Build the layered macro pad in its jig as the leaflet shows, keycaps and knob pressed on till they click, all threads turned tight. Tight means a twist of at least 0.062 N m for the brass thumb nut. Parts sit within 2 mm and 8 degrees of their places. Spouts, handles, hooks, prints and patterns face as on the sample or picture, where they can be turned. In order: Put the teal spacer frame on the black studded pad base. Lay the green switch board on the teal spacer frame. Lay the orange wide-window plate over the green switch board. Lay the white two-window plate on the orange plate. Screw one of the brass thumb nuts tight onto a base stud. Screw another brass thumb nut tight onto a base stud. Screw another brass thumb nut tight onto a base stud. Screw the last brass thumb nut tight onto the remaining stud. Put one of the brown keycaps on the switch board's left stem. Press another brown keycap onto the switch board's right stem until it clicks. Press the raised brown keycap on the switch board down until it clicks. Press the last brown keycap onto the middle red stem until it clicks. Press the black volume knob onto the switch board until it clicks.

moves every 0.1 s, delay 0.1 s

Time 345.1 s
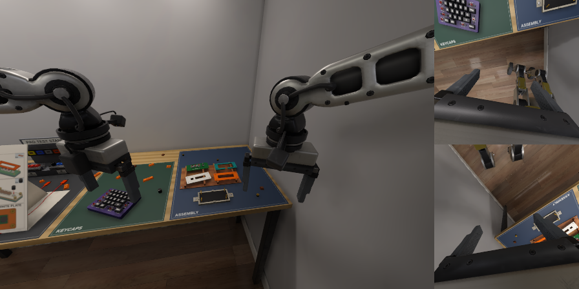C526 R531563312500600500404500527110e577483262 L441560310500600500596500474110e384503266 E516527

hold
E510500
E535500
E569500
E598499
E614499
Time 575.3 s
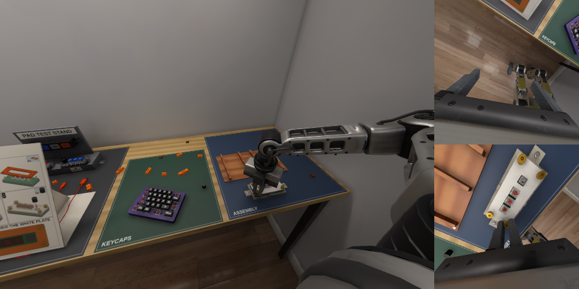C535 R536612333500600500571500430011e601536309 L400556247500600500588500548110e389500176 E471536

R500500500500547500500
R500500500500534500510
R500500500500518500508
R500500500500506500500
hold
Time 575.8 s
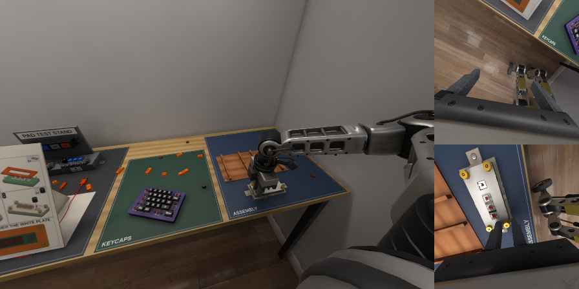C535 R536612333500600500515500401019e601536309 L400557247500600500588500548110e389500176 E471536

hold
hold
R500499500500487500500
R500499500500473500500
R500499500500459500500
R500500500500448500500e498498502
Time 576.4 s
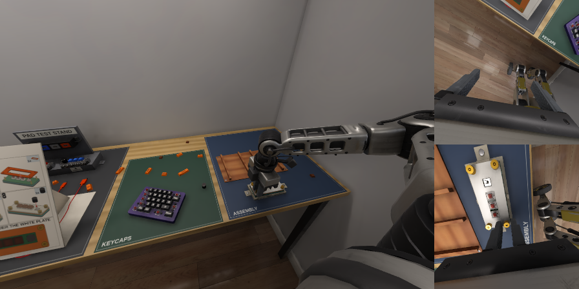C535 R536612333500600500541500409019e601536308 L400557247500600500588500548110e389500176 E471536

R500500500500442500500
R499500501500441500500
R500500500500441500500
R500500500500441500500
R500500500500441500500e499497502
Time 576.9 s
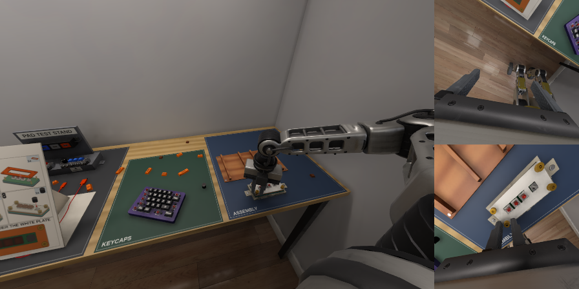C535 R536612333500600500600500493019e601536309 L400556247500600500588500548110e389500176 E471536

R500500500500441500500
R500500500500441500500
R500500499500441500500
R500500500500441500500
R500500500500441500500
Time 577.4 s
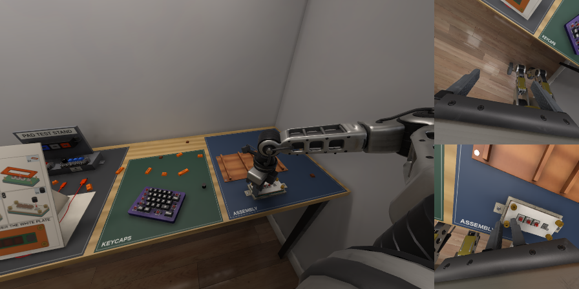C535 R536611333500600500551500586019e600535309 L400556247500600500588500548110e389500176 E471536

R500500500500441500500
R500500500500441500500e500497501
R501500500500441500500
R500500501500441500500
R500500500499441500500
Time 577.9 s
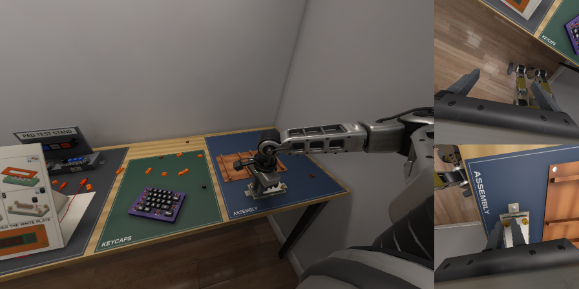C535 R536612333500600500446500584019e601535309 L400557247500600500588500548110e389500176 E471536

R500500500499441500500
R500500500500441500500
R500500500500441500500e499497502
R500500500500441500500
R500500500500443500500
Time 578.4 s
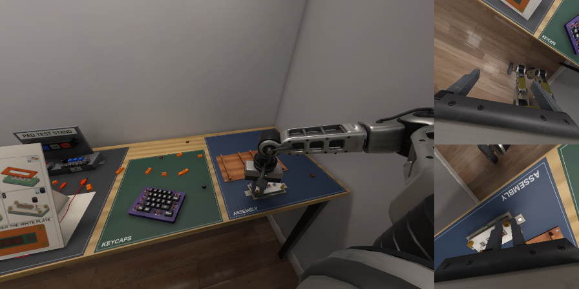C535 R536612333500600500400500490019e600534309 L400557247500600500588500548110e389500176 E471536

R500500500500453500500
R500500500500466500481
R500500500500482500500
R500500500500494500500
hold
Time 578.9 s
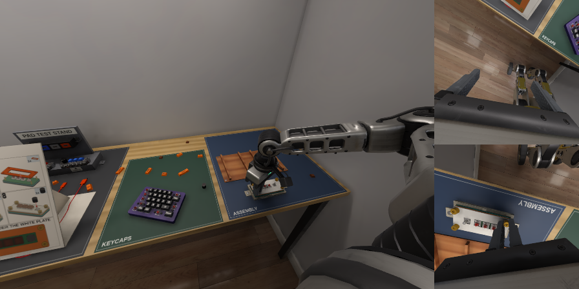C535 R536612333500600500426500433011e600535309 L400557247500600500588500548110e389500176 E471536

R500500500500502500500
R500500500500512500500
R500501500500526500500
R500501500500541500500
R500501500500552500500e500499501
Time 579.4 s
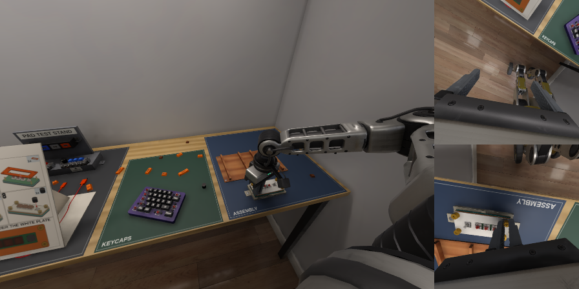C535 R536612333500600500411500454011e600535309 L400557247500600500588500548110e389500176 E471536

R500501500500558500500
R500501500500559500500
R500501500500559500500
R500501500500559500500
R500501500500559500500e499498502
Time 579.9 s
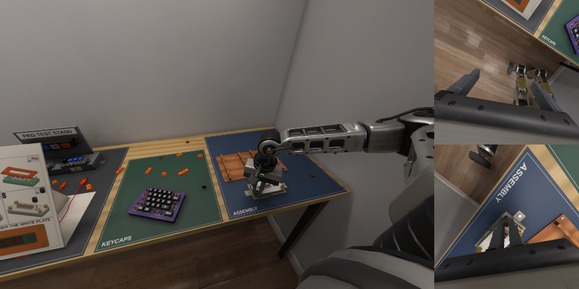C535 R536612333500600500418500557011e601535309 L400556247500600500588500548110e389500176 E471536

R500501500500559500500
R500501500500559500500
R500501500500559500500
R500500500500559500500
R500500500500559500500
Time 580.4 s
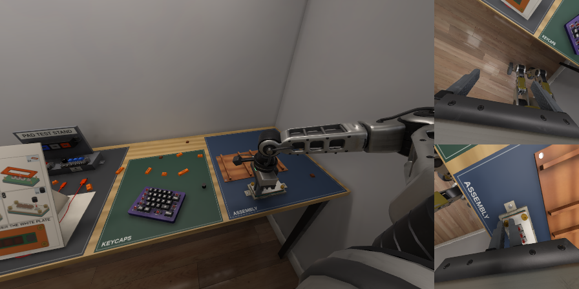C535 R536612333500600500514500599011e601535309 L400556247500600500588500548110e389500176 E471536

R500501501500559500500
R500500501500559500500
R500500501500559500500e499499501
R500500501500559500500
R500501501500559500500
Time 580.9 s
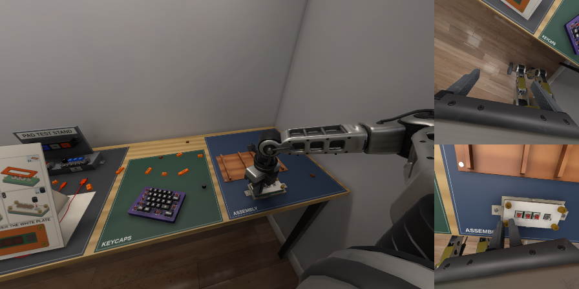C535 R536612333500600500595500532011e601536309 L400556247500600500588500548110e389500176 E471536

R500501501500559499500
R500500501500559499500
R500500501501559500500e499499501
R500500501501559500500
R500500501500557500500
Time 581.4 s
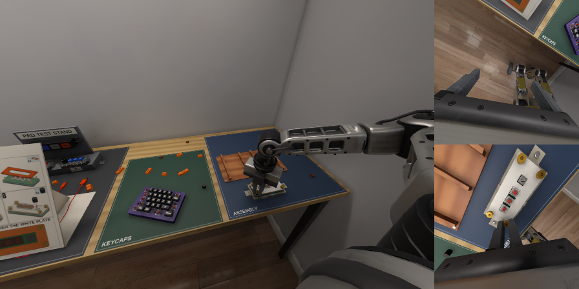C535 R536612333500600500572500430011e601536309 L400557247500600500588500548110e389500176 E471536

R500500501500547499500
R500500500500534500510
R500500500500519500508
hold
hold
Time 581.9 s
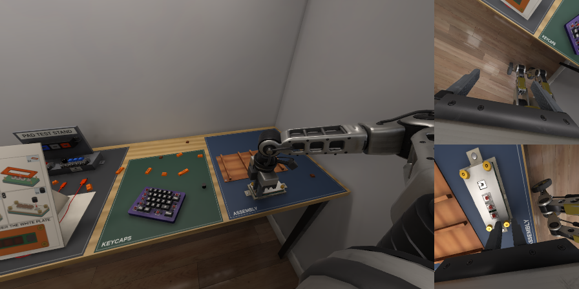C535 R536612333500600500515500401019e601536309 L400556247500600500588500548110e389500176 E471536

hold
hold
R500500500500487500500
R500500500500473500500
R500501500500459500500
R500501500500448500500e501496501
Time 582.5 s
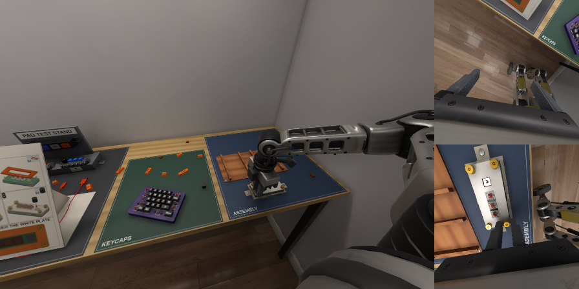C535 R536612333500600500541500409019e601536309 L400556247500600500588500548110e389500176 E471536

R500500500500442500500
R500499500500441500500
R501500500500441500500
R501500500500441500500
R500500500500441500500
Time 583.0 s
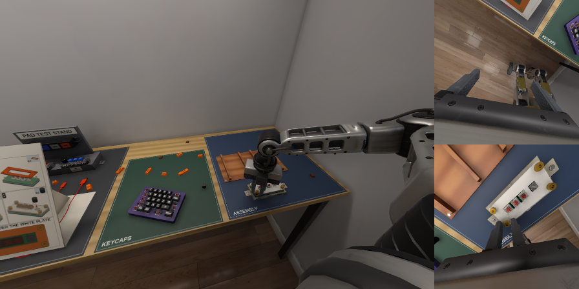C535 R536612333500600500600500493019e601536309 L400556247500600500588500548110e389500176 E471536

R500500500500441500500
R500500500500441500500e500497501
R500500500500441500500
R499500500500441500500
R500501500499441500500
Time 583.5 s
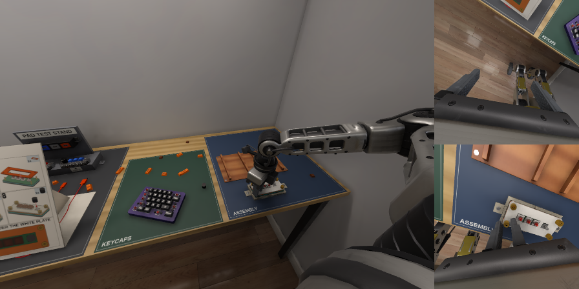C535 R536612333500600500551499586019e601535309 L400557247500600500588500548110e389500176 E471536

R500500500499441500500
R500500500500441500500
R500500500500441500500e500498501
R501500500500441500500
R500499500500441500500
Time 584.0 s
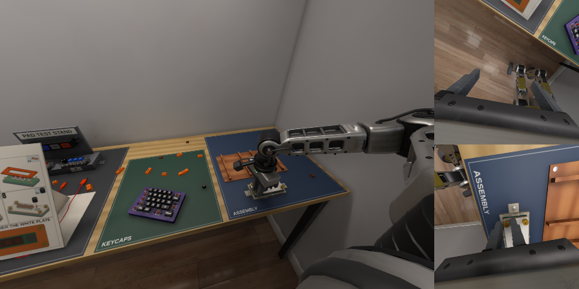C535 R536612333500600500446500584019e600535309 L400556247500600500588500548110e389500176 E471536

R500500500500441500500
R500500500500441500500
R500500500500441500500e499497502
R500500500499441500500
R500500501500443500500
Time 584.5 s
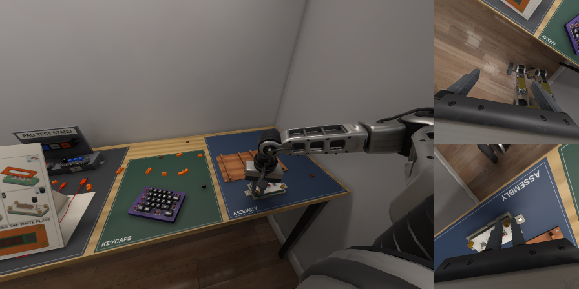C535 R536612333500600500401500490019e600534309 L400556247500600500588500548110e389500176 E471536

R500500500500453500500
R500500500500466500481
R500500500500482500500
R500500500500494500500
hold
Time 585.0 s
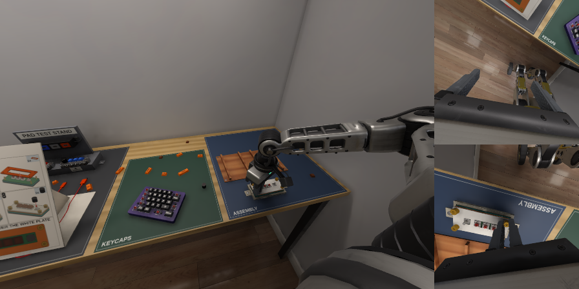C535 R536612333500600500426500433011e601534309 L400556247500600500588500548110e389500176 E471536

R500500500500502500500
R500501500500512500500
R500501500500526500500
R500501500500541500500
R500501500500553500500e499498502
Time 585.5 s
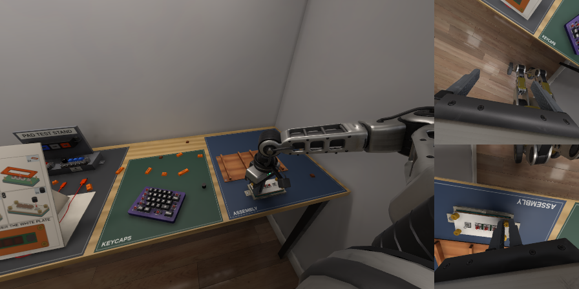C535 R536612333500600500411500455011e601535309 L400556247500600500588500548110e389500176 E471536

R500501500500558500500
R500501500500559500500
R500501500500559500500
R500501500500559500500
R500501500500559500500
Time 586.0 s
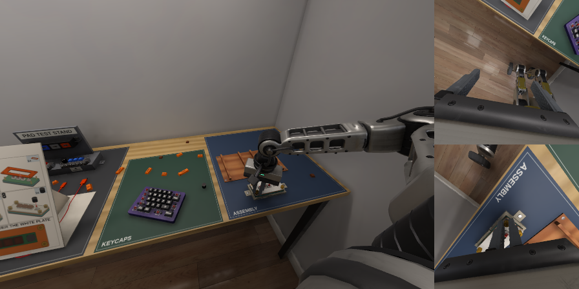C535 R536612333500600500418500557011e601535309 L400556247500600500588500548110e389500176 E471536

R500501500500559500500
R500501500500559500500e499498502
R500501500500559500500
R500501500500559500500
R500501500500559500500
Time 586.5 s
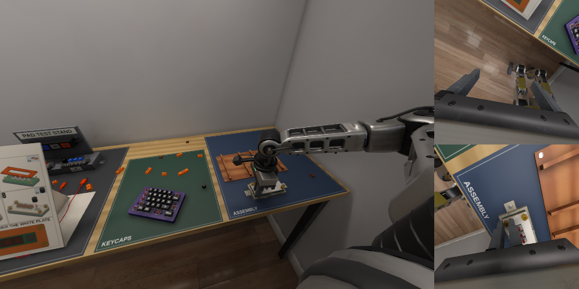C535 R536612333500600500514500599011e601535309 L400556247500600500588500548110e389500176 E471536

R500501500500559500500
R500500501500559500500
R500500501500559500500
R500501501500559500500
R500501501501559500500e500498501
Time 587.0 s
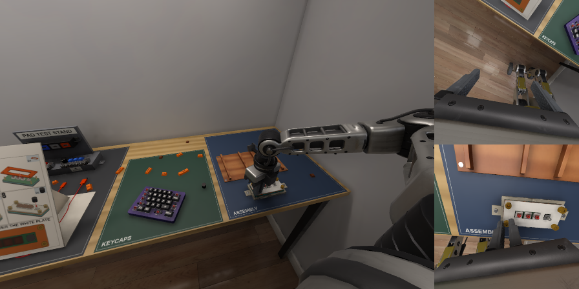C535 R536612333500600500595500532011e601536309 L400556247500600500588500548110e389500176 E471536

R500500501501559500500
R500500501500559500500
R500500501500559500500
R500500501500559500500
R500500500500557500500
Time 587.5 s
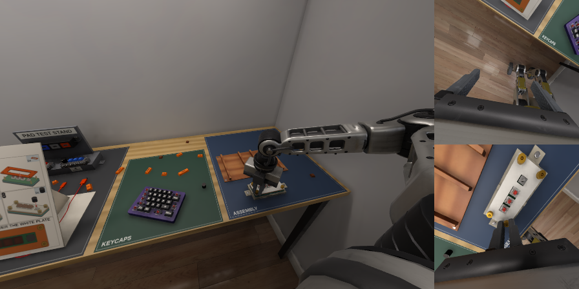C535 R536612333500600500571500430011e601536309 L400556247500600500588500548110e389500176 E471536

R500500500500547500500
R500500500500534500510
R500500500500518500508e500497501
R500501500500506500500
hold
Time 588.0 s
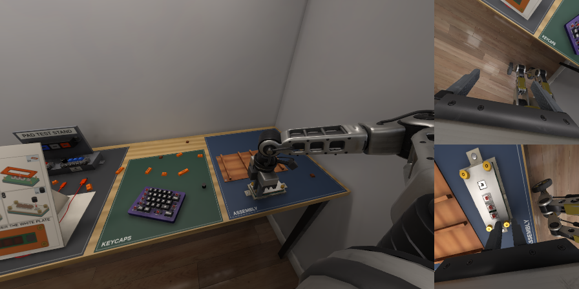C535 R536612333500600500515500401019e601536309 L400556247500600500588500548110e389500176 E471536

hold
hold
R501499500500488500500
R501499500500473500500
R500499500500458500500
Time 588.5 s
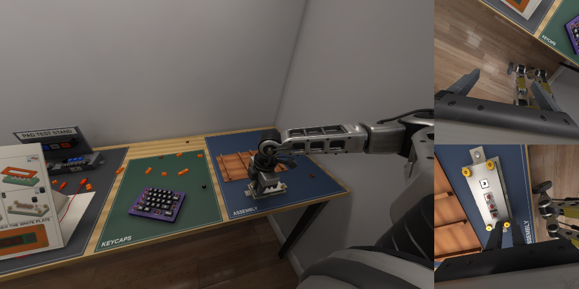C535 R536612333500600500534500406019e601536309 L400556247500600500588500548110e389500176 E471536

R500500500500447499500
R500500500500442500500
R499500500500441500500
R500500500500442500500e500497501
R500500500500441500500
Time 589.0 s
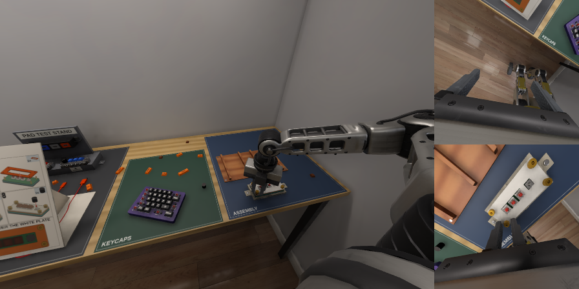C535 R536612333500600500598500482019e601536309 L400556247500600500588500548110e389500176 E471536

R500499500500441500500
R500500500500441500500
R500500500500441500500
R500500500500441500500
R500500500500441500500e499497502
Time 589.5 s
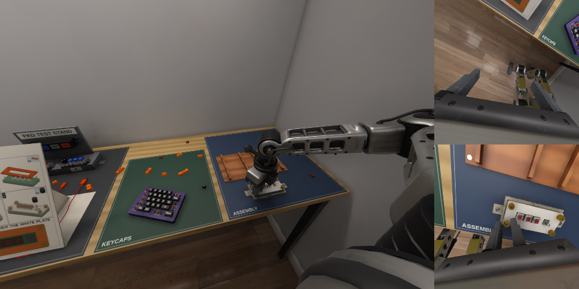C535 R536612333500600500560500580019e601536309 L400557247500600500588500548110e389500176 E471536

R500500500500441500500
R500500500500441500500
R501500500499441500500
R500500500499441500500
R500500500500441500500
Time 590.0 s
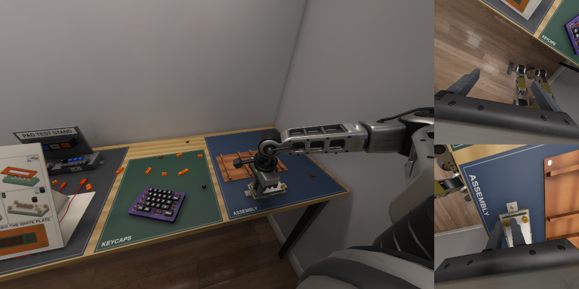C535 R536611333500600500456500590019e601535309 L400556247500600500588500548110e389500176 E471536

R500500500500441500500
R500500500500441500500e499497502
R500500500500441500500
R500500500500441500500
R500500500500441500500
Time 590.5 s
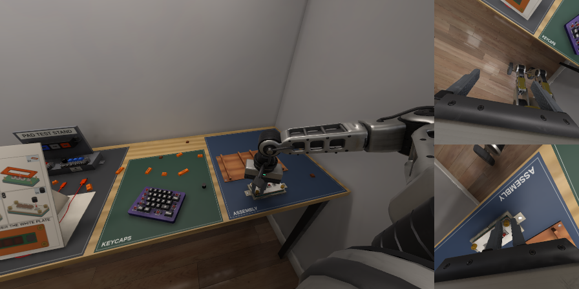C535 R536612333500600500400500501019e601534309 L400556247500600500588500548110e389500176 E471536

R500500500500443500500
R500500500500453500500
R500500500500466500481
R500500500500482500500
hold
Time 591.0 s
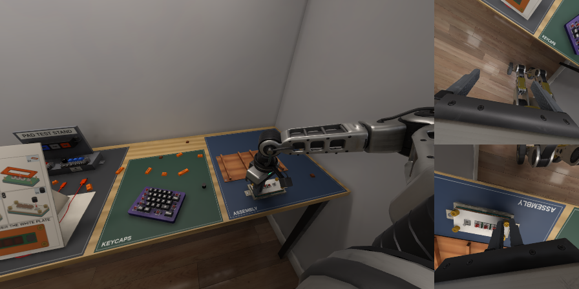C535 R536611333500600500426500433011e601535309 L400556247500600500588500548110e389500176 E471536

hold
R500500500500502500500
R500500500500512500500
R500501500500525500500e499497502
R500501500500541500500
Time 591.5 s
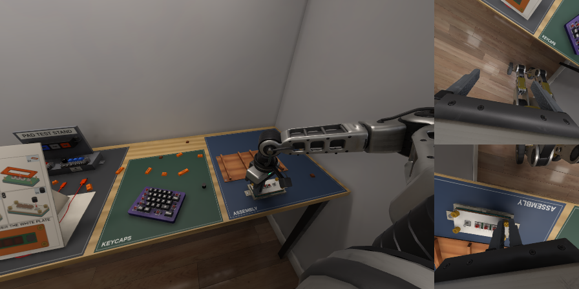C535 R536612333500600500415500447011e601534309 L400556247500600500588500548110e389500176 E471536

R500501500500553500500
R500501500500558500500
R500501500500559500500
R500501500500559500500
R500501500500559500500
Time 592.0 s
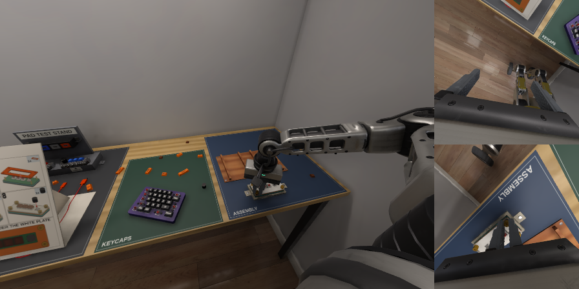C535 R536612333500600500412500548011e601535309 L400557247500600500588500548110e389500176 E471536

R500501500500559500500e499498502
R500500500500559500500
R500500500500559500500
R500501500500559500500
R500500500500559500500
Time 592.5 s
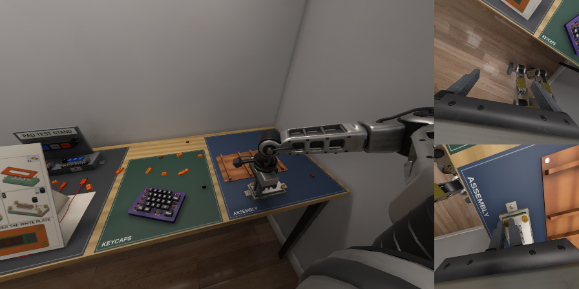C535 R536612333500600500503500600011e601535309 L400556247500600500588500548110e389500176 E471536

R500500500500559500500
R500500500500559500500
R500500500500559500500
R500500500500559500500e500498501
R500500500500559500500
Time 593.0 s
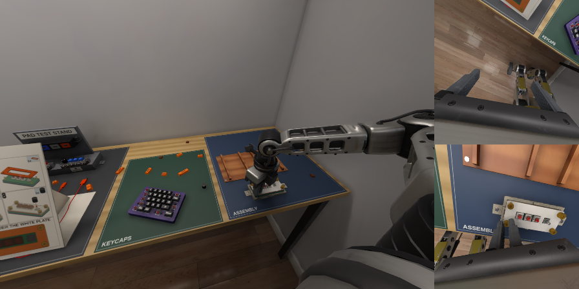C535 R536612333500600500591500542011e601535309 L400556247500600500588500548110e389500176 E471536

R500500500500559500500
R500500500500559500500
R500500500500559500500
R500500500500559499500
R500500500500559499500e499498502
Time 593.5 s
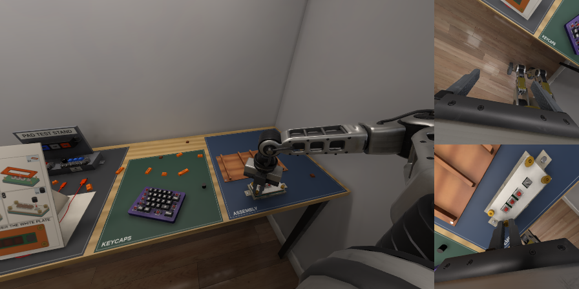C535 R536612333500600500579500438011e601536309 L400556247500600500588500548110e389500176 E471536

R500500500500557500500
R500500500500547500500
R500500500500534500500
R500500500500518500500
hold
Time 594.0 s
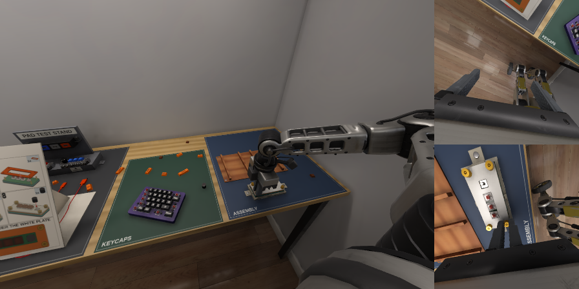C535 R536612333500600500516500401011e601536309 L400556247500600500588500548110e389500176 E471536

hold
R500500500500500500510
R500500500500500500508
hold
hold
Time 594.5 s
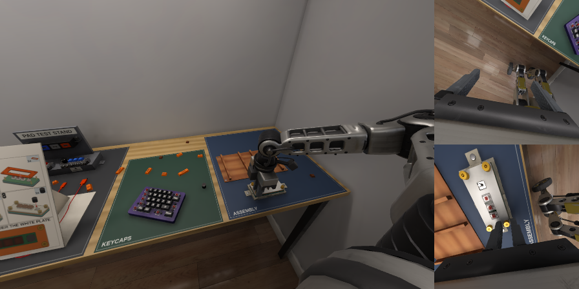C535 R536612333500600500515500401019e601536309 L400556247500600500588500548110e389500176 E471536

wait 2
R500500500500488500500
R500500501500474500500
R500500501500459500500
R500500500500447500500
R500500500500442500500
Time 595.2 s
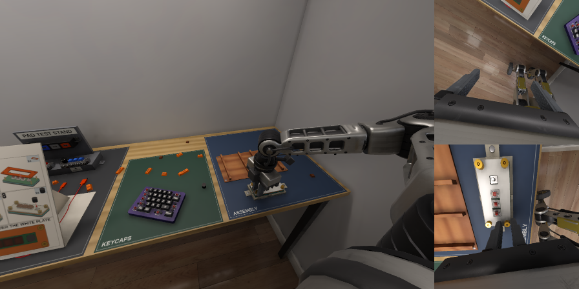C535 R536612333500600500558500418019e601536309 L400556247500600500588500548110e389500176 E471536

R500500500500441500500e499497502
R500500500500441500500
R500499500500441500500
R501500499500441500500
R500500500500441500500
